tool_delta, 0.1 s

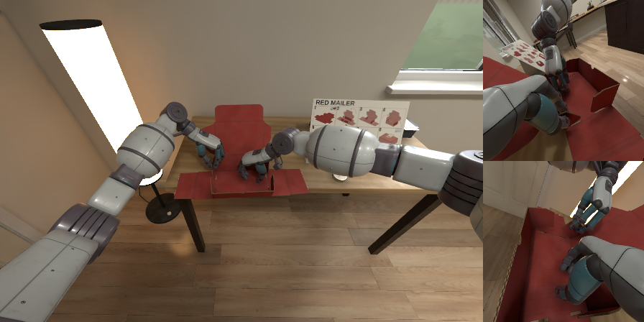R 46 609 549, 1 100 0, -91 0 41, 37, tips 20 30 153, 30 86 154, 6 89 154. L -123 560 585, 8 99 -12, -100 8 -2, 0, tips 22 -47 152, 31 -64 154, 6 -66 154. Base. Head 0 43. Camera 1412, 0 68 73, 100 0 0

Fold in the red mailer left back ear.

R498498511501500501505t501497501i500503500m500501500 L512500519500499500500t503477491i498514494m501510496 B500500500 E500500
